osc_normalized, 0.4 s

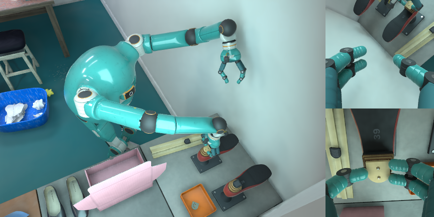R 663 -91 910, 1 0 -100, 78 -63 1, 27, tips 0 -25 130, 12 20 131, -12 19 131. L 646 136 1205, 44 -37 -82, -89 -4 -46, 40, tips 0 29 145, 12 -28 147, -12 -28 147. Base. Camera 633 -692 2001, -21 54 -81, 91 42 5

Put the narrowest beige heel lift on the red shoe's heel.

[0.000, 0.001, 0.003, 0.000, 0.000, 0.000, 0.58, 0.000, -0.050, 0.017, 0.000, 0.035, 0.010, 0.000, 0.040, 0.015, 0.000, 0.000, 0.000, 0.000, 0.000, 0.000, 0.37, 0.000, 0.000, 0.000, 0.000, 0.000, 0.000, 0.000, 0.000, 0.000, 0.000, 0.000, 0.000]
